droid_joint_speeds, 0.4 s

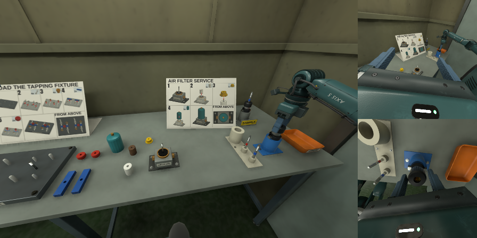R joints 88 55 -73 66 -97 104 -19, 536 -438 132, -1 1 -100, 48 -88 -1, 53. L joints 13 53 63 141 -65 80 3, 278 279 384, 74 -67 -7, -68 -73 -12, 110. Torso joints 378. Base. Head 0 33. Camera 118 0 447, 84 0 -54, 0 -100 0

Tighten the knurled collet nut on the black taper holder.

[0.02, 0.00, -0.03, -0.01, 0.02, 0.00, -2.09, 0.52, 0.00, 0.00, 0.00, 0.00, 0.00, 0.00, 0.00, 0.00, 0.000, 0.000, 0.000, 0.000, 0.00, 0.00]
